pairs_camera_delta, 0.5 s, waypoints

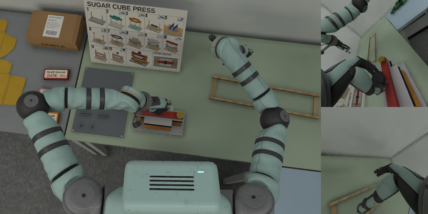R 300 -193 1143, 0 29 96, 92 -38 12, 81, tips 12 -11 103, 20 89 104, 6 90 105. L -6 10 1107, -1 29 96, -96 28 -9, 35, tips 13 -15 104, 20 -62 106, 6 -63 105. Base. Camera 1234, 0 -29 -96

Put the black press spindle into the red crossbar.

R: position x=+0 y=+0 z=+0 thumb thumb_x=+0 thumb_y=+1 thumb_z=+0 index index_x=+0 index_y=+0 index_z=+0 middle middle_x=+0 middle_y=+0 middle_z=+0 | L: position x=+0 y=+1 z=+2 grip=+3 thumb thumb_x=+0 thumb_y=+1 thumb_z=+0 index index_x=+0 index_y=-2 index_z=+0 middle middle_x=+0 middle_y=-2 middle_z=+0
